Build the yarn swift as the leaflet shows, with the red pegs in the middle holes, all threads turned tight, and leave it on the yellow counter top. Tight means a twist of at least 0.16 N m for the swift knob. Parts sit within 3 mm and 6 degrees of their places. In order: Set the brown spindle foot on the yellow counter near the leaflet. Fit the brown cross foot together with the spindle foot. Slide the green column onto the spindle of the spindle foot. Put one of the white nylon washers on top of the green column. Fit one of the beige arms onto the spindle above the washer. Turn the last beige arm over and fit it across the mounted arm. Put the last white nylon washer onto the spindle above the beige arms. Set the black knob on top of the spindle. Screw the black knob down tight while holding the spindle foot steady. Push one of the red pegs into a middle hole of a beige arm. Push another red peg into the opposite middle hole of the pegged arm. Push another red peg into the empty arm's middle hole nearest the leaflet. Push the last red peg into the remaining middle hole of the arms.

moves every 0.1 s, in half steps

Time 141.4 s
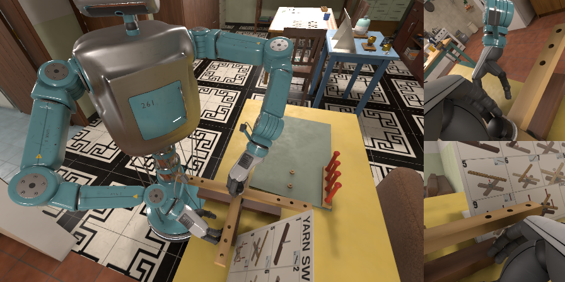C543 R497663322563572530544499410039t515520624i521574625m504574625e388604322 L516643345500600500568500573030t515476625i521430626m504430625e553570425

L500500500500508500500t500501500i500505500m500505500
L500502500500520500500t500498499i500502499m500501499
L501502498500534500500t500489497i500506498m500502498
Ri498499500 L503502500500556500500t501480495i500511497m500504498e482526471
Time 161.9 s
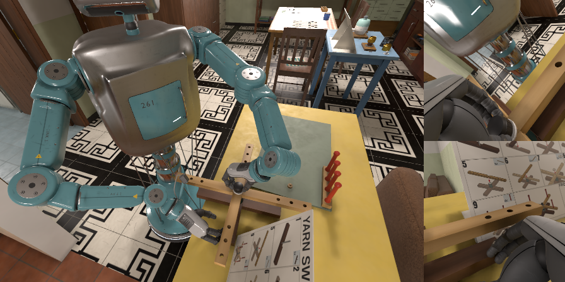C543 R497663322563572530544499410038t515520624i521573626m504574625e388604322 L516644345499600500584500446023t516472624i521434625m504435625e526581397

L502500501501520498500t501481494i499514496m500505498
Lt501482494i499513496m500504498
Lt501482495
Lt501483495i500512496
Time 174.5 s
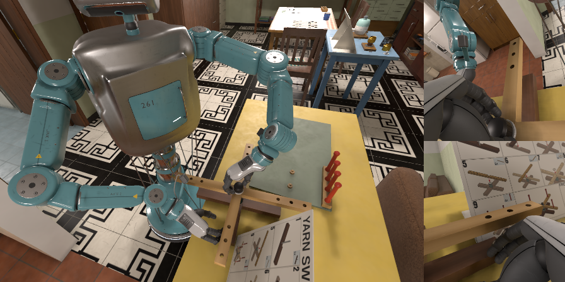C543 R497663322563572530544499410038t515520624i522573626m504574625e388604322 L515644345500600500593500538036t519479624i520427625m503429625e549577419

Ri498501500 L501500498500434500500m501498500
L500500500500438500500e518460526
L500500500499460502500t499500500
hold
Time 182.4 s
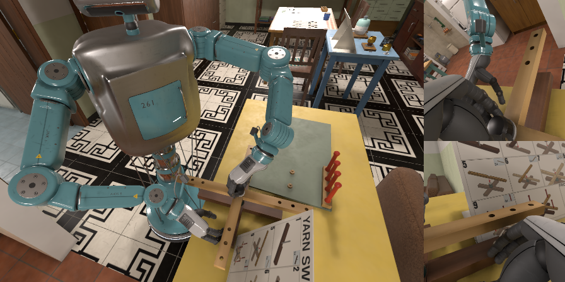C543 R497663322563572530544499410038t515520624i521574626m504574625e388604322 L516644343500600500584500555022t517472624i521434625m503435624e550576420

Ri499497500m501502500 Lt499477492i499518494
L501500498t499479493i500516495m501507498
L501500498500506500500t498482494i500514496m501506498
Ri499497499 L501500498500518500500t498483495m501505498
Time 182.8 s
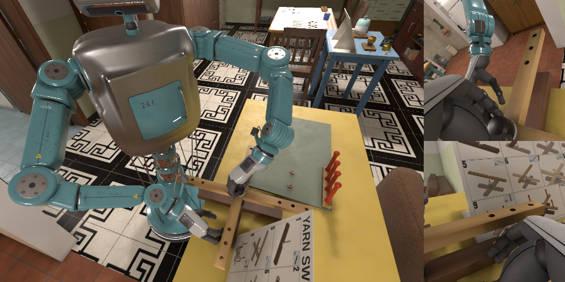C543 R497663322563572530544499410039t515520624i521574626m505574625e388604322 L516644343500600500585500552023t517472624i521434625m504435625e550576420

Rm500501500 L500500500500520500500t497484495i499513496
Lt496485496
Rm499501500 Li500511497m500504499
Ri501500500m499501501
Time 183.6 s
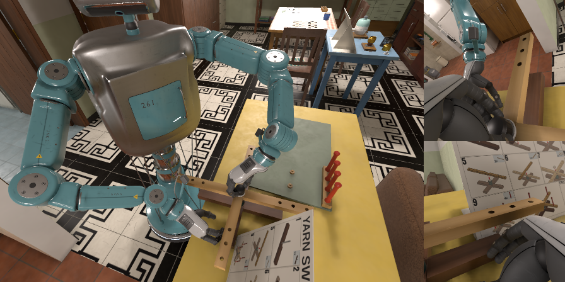C543 R497664323562572530544500410038t515520624i521572626m504575626e389604322 L517644343500600500591500541022t517472624i521435625m503435625e549577418

Ri500503500 L500500500500516500500t495487496
L500500500500508500500
Lt494487496m501504498
Ri500503500
Lt494485496i500510498m501505498
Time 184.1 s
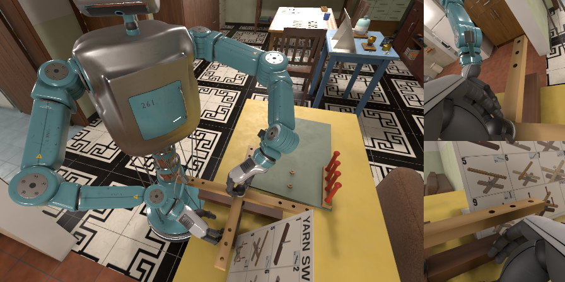C543 R497664323562572530544500410038t515520624i521574625m504574625e389604322 L517644343500600500593500537022t517472624i521435625m504435625e548578417

L500500500500508500500t494485495e496494492
Ri501502500 L500500500500518500500i500510497
L501500498500520500500
L500500497500512500500t493486496i500509497
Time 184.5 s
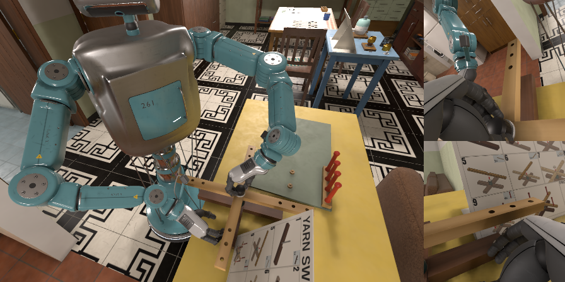C543 R497664323562572530544500410039t515520624i522574625m504574625e389604322 L517644343500600500596500527022t518472624i521436625m504435625e546578415

hold
L500500500
hold
Ri500501500 L500500500500504500500
L501500498500512500500
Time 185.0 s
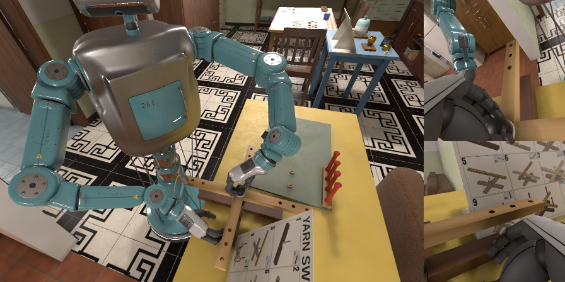C543 R497664323562572530544500410039t515520624i522574625m504574625e388604322 L517644343500600500597500525021t518472624i522436625m504435625e546578414

L501500498500518500500
Ri499501501 L500500500500514500500t491487496i499508498
hold
hold
Lt491488496
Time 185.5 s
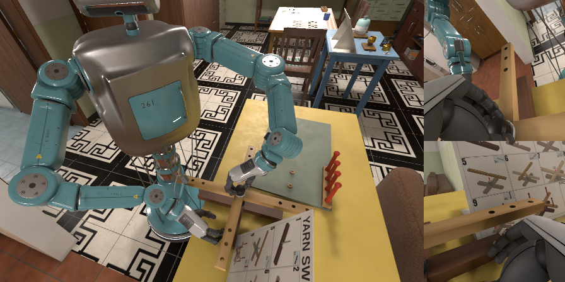C543 R497663323562572530544500410039t515520624i521574626m504574625e388604322 L517644343500600500598500519022t519472624i521435625m504435625e544579412

Ri500501500
hold
Le497524500
Le495542504
Le492546504
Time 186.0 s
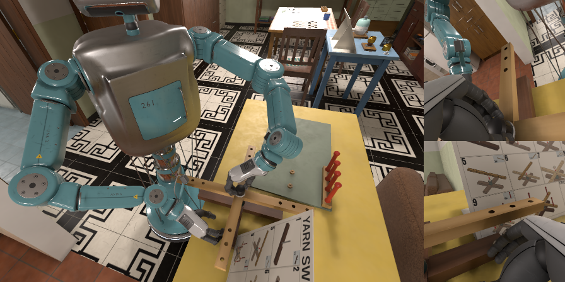C543 R497664323562572530544500410038t515520624i521574626m504574625e388604322 L517644343500600500598500519022t518472624i521436625m504435625e544583413

Le489544504
L498502499e486544499
Le483544500
Le480540497
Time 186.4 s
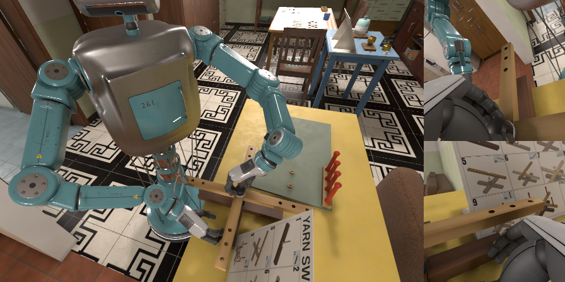C543 R497664323562572530544500410039t515520624i521574626m504574625e388604322 L517644343500600500598500519022t519472624i521436625m504435625e542592414

Le478538496
Le475538494
Ri500501500 Le472538491
Le472534491
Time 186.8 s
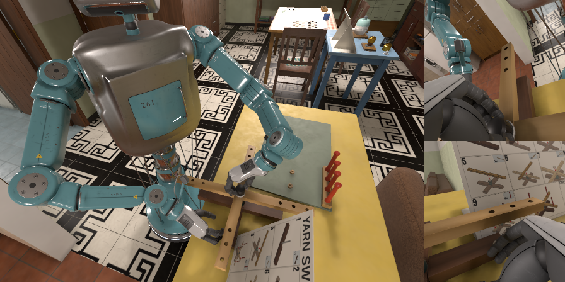C543 R497664323562572530544500410038t515520624i521574625m504574625e388604322 L517644343499600500598501519022t518472624i521436625m504435625e537601414

hold
hold
hold
R501494498503502500500 Lt494492498i500505499m501503499
R500488497506508502500 L501500498500500500500t499499500i500501500m500501500
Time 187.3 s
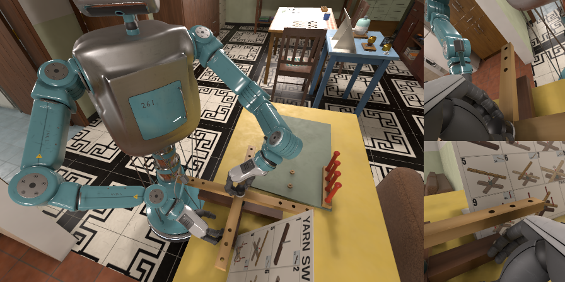C543 R497663323562572531544501410039t515520624i521574625m504574625e388604322 L517644343500600500598500519022t519472624i521435625m504435625e535603414

R501488496512514504500 L501500498500498500500t500501500i500499500m500499500
R504492495517518508500i500499500 L500500500500496500500t499502500i500499500m500498500
R508494496520518507500 L500500500500496500500t499502500i500498500m500497500
R509494494520520507500 L500492500500496500500t499502500i500497500m500497500
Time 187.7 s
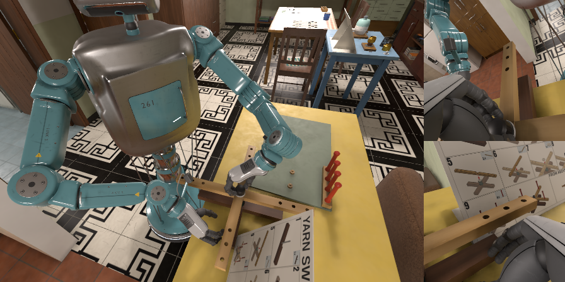C543 R498661322563571531532512406039t515520624i521574625m504574625e391602321 L517644343500600500598500522026t519474624i521434625m504433625e535604414

R508496493520520507500 L500474500t498506500i500493500m500494500
R505496494520520507500e519488494 L502452501500498500500t497505500
R506496495518520509500 L512428504501492506500t497504500
R506496495517520508500 L526410509500484510500
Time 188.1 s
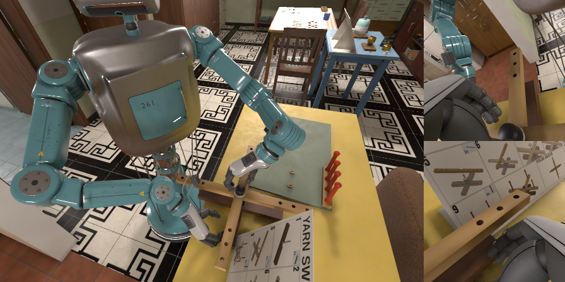C543 R499660320564570532517527405038t515520624i521574625m504574625e395601320 L517634343498600500597502525037t517479624i521427625m504427625e537601414

R508500493514516505500 L538400516501476516500m500499500
R506504495512512504500 L543402520500472520500t499500500
R505506496 L544416521499468522500
R503510500502502501500i500501500 L547434520499468522500t499500500
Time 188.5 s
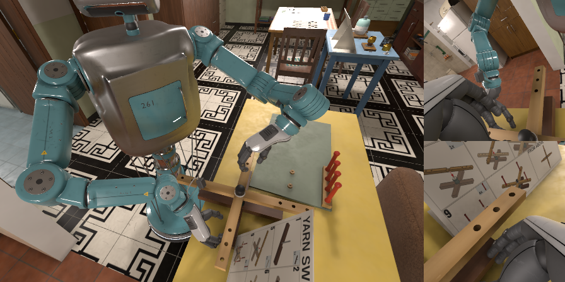C543 R500660319565569532508536407037t515520624i521572625m504574625e397600321 L526614347486599498589514544038t516480624i521427625m504426625e544596420

L549452522500468523500
R500508503i500504500 L550466520500468523500
Ri500505501 L549476522500468523500
L549482522499468522500
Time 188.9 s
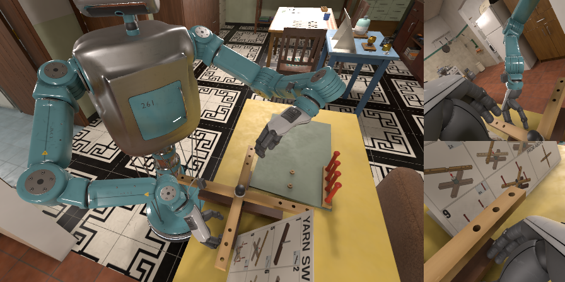C543 R500661319565569531507535407037t515520624i521571624m504574625e397601321 L535606351471595492573527563039t515480624i521427625m504426625e548597428

Ri500506501 L549490522499466522500
Ri500506501 L549496522499466522500
Ri500507501 L549500522500468523500
L549500522500468523500
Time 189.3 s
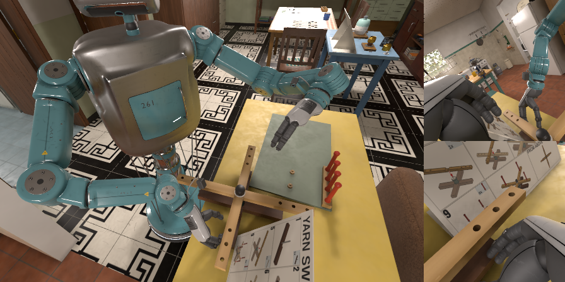C543 R500661319565569531507535407037t515520624i521571625m504574625e397601321 L545604356459589483550538578039t515480624i521427625m504426625e551600438

Ri499508501 L549502522500468520500
L548502523500468520500
Ri499509501 L548502523499466522500
L549504522499466522500
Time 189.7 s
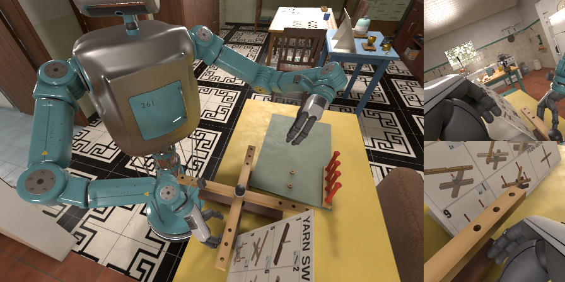C543 R500660319565569531507535407038t515520624i521572625m504574625e397601321 L555604360450582472523544587039t515480624i521427625m504426625e551604447

L549504522500468523500
Ri500509502 L546502522500468523500
L546502522499466522500
Ri500510502 L546504522499466522500
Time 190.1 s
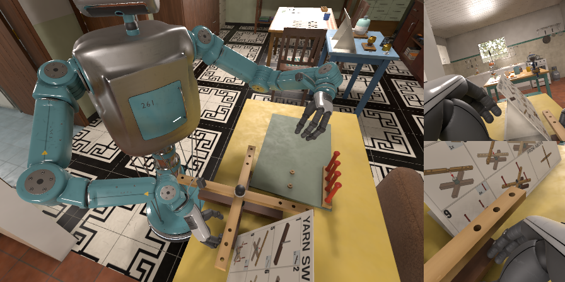C543 R500660319565569531507535407038t515520624i521572625m504574625e397601321 L565604365446573459494545589039t515480624i521427625m504426625e550607456

Ri500510501 L546504522499468522500
L547504520499468522500
L547504520500466523500
Ri500511500 L546504522500466523500
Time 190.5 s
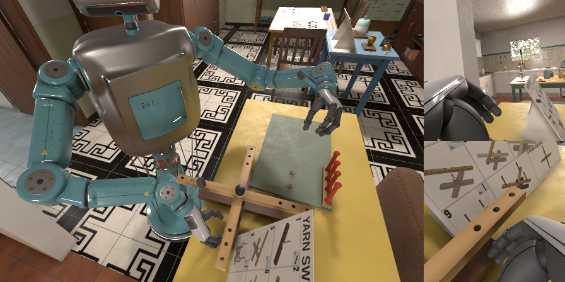C543 R500660319565569531507535407038t515520624i521572626m504574625e397601321 L574604369446564445465542584039t515480624i521427625m504426625e549610464

L545502524500468520500
L546504522500468520500
Ri500511501 L544506521499466522500
L544510521500466523500e492498537
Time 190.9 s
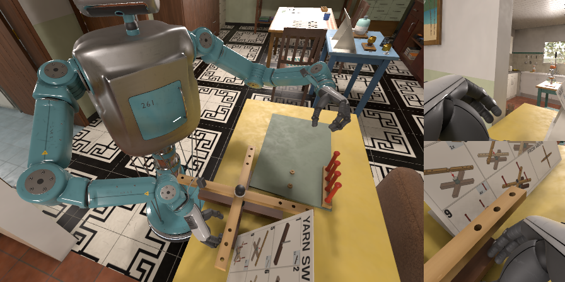C543 R500660320565569531508535407038t515520624i521573625m504574625e397601321 L584604373452556433440535572039t515480624i521427625m504426625e547611472

L544516521500468523500
L544522521499468522500
L544530521499468522500
L543540520500468520500
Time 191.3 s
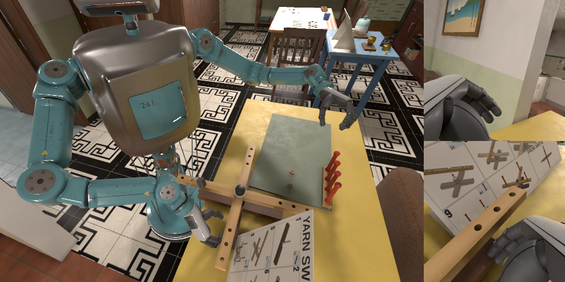C543 R500660320565569531508535407038t515520624i521574625m504574625e397601321 L594608378460548422420524555039t515480624i521427625m504426625e545611478

L541560518500468520500
L538578519500468520500
L537596518501472518500
L534606515501476516500
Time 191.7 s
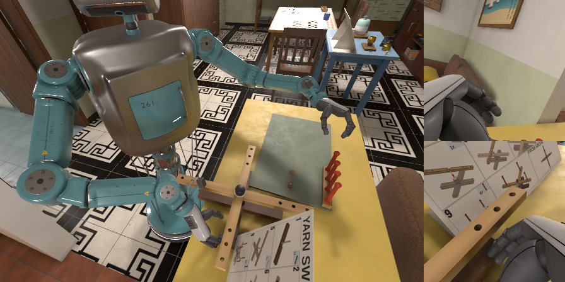C543 R500660320565569531508535407039t515520624i521574625m504574625e397601321 L603623382472544414407511536039t515480624i521427625m504426625e540616480

L530610513499478514500
L529604512499478514500
L521582508502482511500
L514556505502488507500
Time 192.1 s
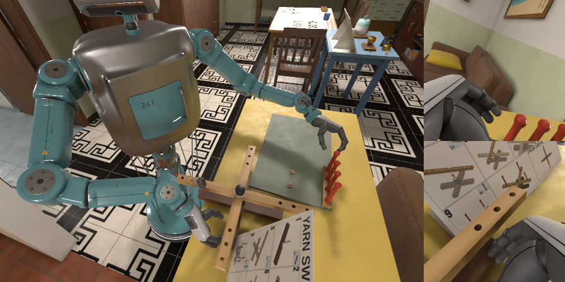C543 R500660320565569531508535407038t515520624i521574625m504574625e397601321 L608644384481541411402501521039t515480624i521427625m504426625e535622475

L508528503500494503500
L504510501
hold
hold
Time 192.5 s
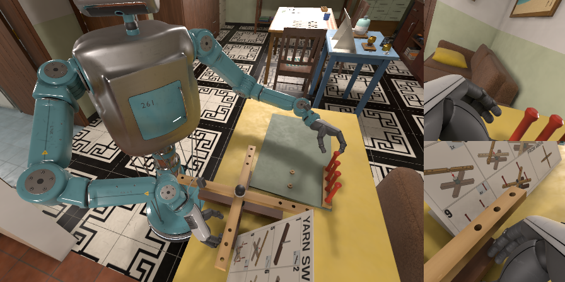C543 R500660320565569531508535407038t515520624i521574625m504574625e397601321 L610647385483540410402500519039t515480624i521427625m504426625e535624473

hold
L500506487t500495500i500505500m501504500
Ri500511502 L496514475
L494518465t500495500i500505500m500504500
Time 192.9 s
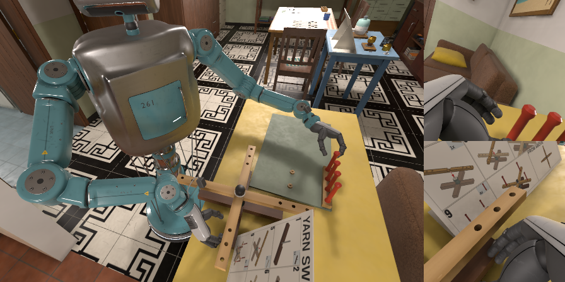C543 R500660320565569531508535407038t515520624i521574626m504574625e397601321 L609649382483541410402500519031t515476624i521431626m504430625e535624471

L493520460502498501500t500498500m499500500
L495516464t501492498i500506498m500502499
L496512472t500499500i500501500m500500501
Ri499511500 L499506484t500494499i500504499m500502500
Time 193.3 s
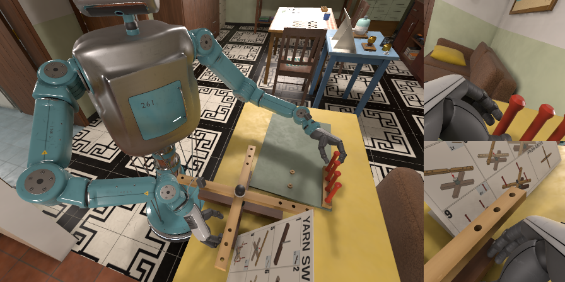C543 R500660319565569531508535407038t515520624i521574626m504574625e397601321 L608652375483541410402500518024t516472624i521435625m504431625e534625466

Lt499503501i500498501m500501501
Lm500502500
hold
hold
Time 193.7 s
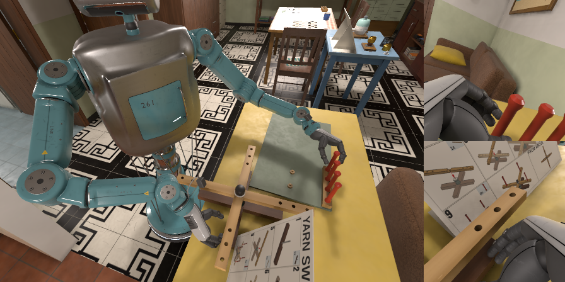C543 R501660320565569531508535407039t515520624i521574626m504574625e397601321 L608652375483541410402500518026t515474624i521433625m504433625e535625465

Ri500511500 L500502500497502500500t500495500i500505500m500505500
L499502502494502501500
Lt500495500i500505500m500505500
Lt500496500i500505500m500505500
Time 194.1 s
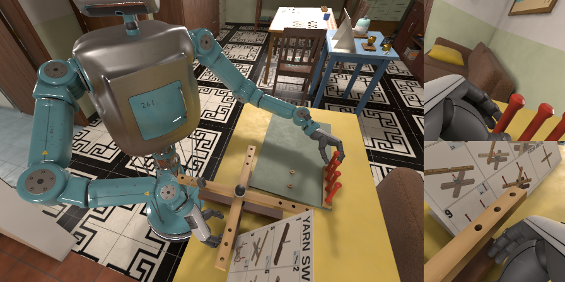C543 R501660320565569531508535407039t515520624i521574625m504574625e397601321 L607652375482539409402500519015t515469624i521439626m504438625e534626465

Lt500496500i500505500m500505500
L501502498503500500500t500496500i500506500m500505500
Lt500500499i500502500m500506500
L501500498t500494498i500504498m500502499
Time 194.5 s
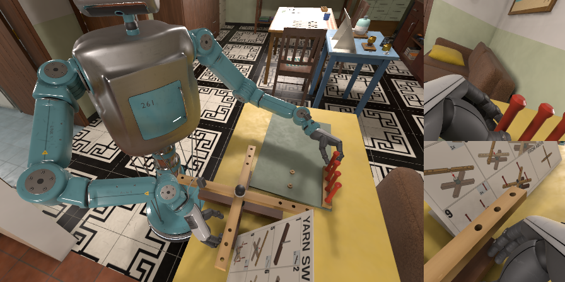C543 R501660320565569531508535407039t515520624i521574625m504574625e397601321 L607652375483540410402500519011t515468625i521442626m504442626e534625465

L501494498t501488496i500507497m500502498
L501484498t502482494i499509496m500503497
Ri499510500 L500474500m501504498
Ri499510501 L500470500t502485495m501505498e513484522
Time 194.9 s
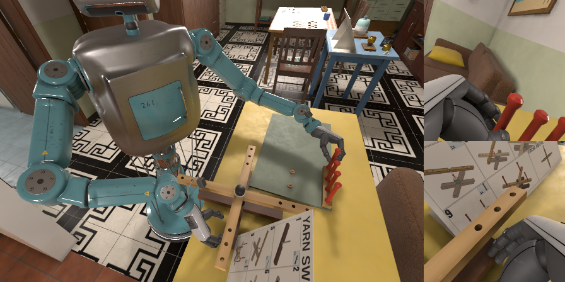C543 R501660320565569531508535407039t515520624i521574625m504574625e397601321 L607648375483540410402500519008t515465624i521443625m504441625e535624467

L501466498i500510497e514484521
L498464499
Ri499509501 L484456495500506500500
L466448492501510498500
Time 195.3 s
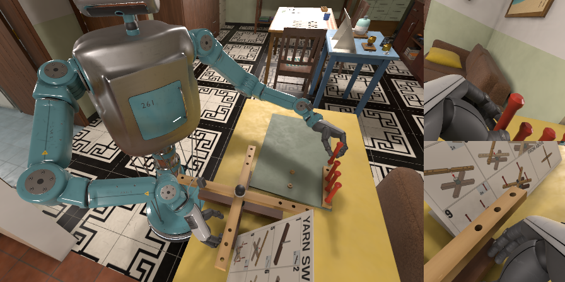C543 R501660320565569531508535407039t515520624i521574625m504574625e397601321 L605639375480540411402500521008t515466624i522443626m505441625e537622472

L443444490501516498500
L424446485500522500500
L409458482502526501500
L402474481503530500500
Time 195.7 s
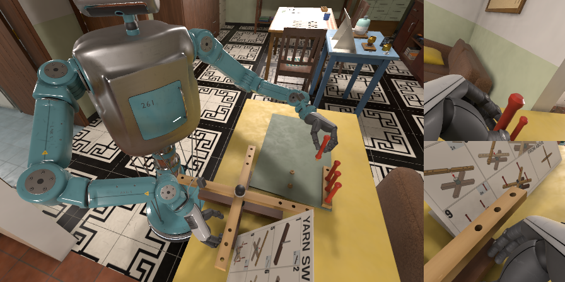C543 R501660320565569531508535407039t515520624i521574625m504574625e397601321 L587629372467541415407500536008t515466624i522443626m505441625e537619479

L397488480501530498500
L397496480500530500500
L397500480500530500500
L397500480500530500500
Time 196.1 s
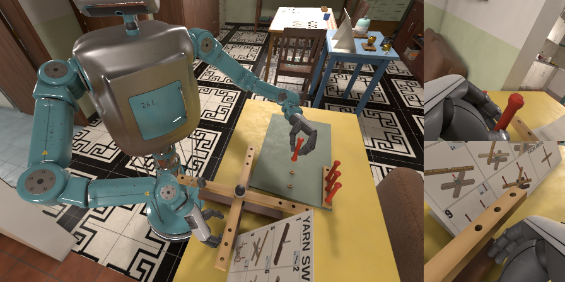C543 R501660320565569531508535407039t515520624i521574625m504574625e397601321 L565628369450542424417501555008t515466624i522443626m505441625e535620482

L398502479500530500500
L397502478501530498500
L396500479501530498500
Ri500509501 L397500480501530498500
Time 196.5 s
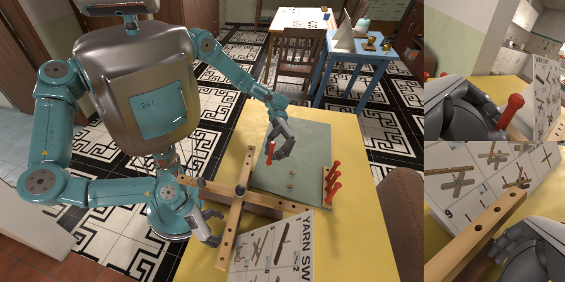C543 R501660320565569531508535407039t515520624i521574625m504574625e397601321 L542628366435543437431501572008t515466624i522443626m505441625e534621482

L398500479502530501500
L397500478502530501500
L397500478500530500500
Ri499509501 L397500478501530498500
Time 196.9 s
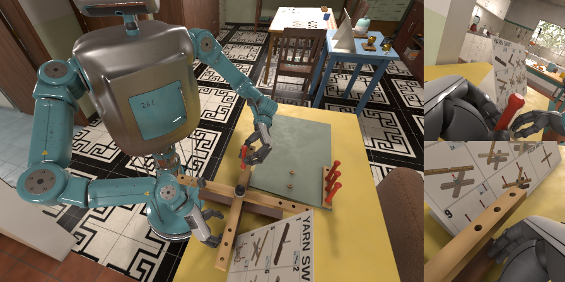C543 R501660320565569531508535407039t515520624i521574625m504574625e397601321 L519628362423544453448501585008t515466624i522443626m505441625e533624476

L396500479501530498500
L398500479501530498500
L397500478500530500500
L397500478501528498500
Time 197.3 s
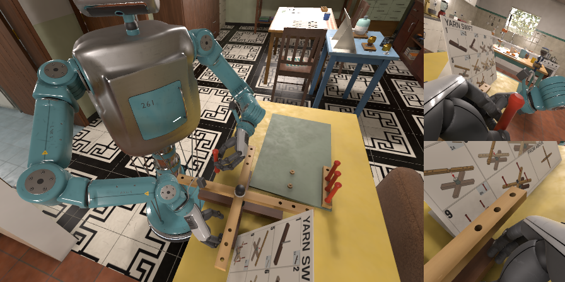C543 R501660319565569531508535407038t515520624i521574626m504574625e397601321 L496628358416545471468501595008t515466624i522443626m505441625e531628467

L398500479503528500500
L407502480503526500500
Ri499509500 L435516486500518500500
L466524492500510500500
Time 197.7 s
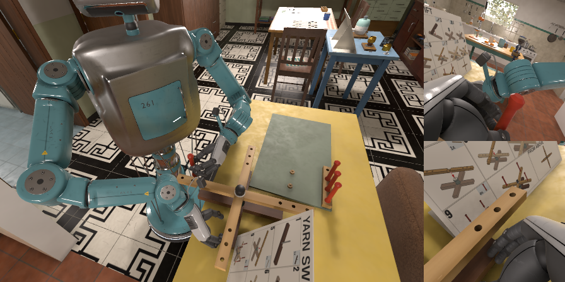C543 R501660319565569531508535407038t515520624i521574625m504574625e397601321 L479630356412546485483500599008t515466624i522443626m505441625e527631456

L490518497
hold
hold
hold
L497506500498500506500
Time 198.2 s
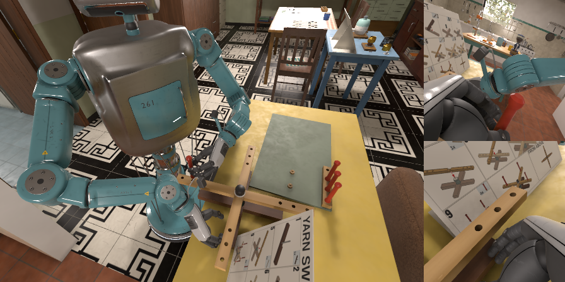C543 R501660320565569531508535407039t515520624i521574625m504574625e397601321 L478632356412546486484500599008t515466624i522443626m505441625e526631456

L496510502497500510500
Ri500508501 L497512500498500509500t503486496i498510496m500506497
L501508498
L500508500500500500500
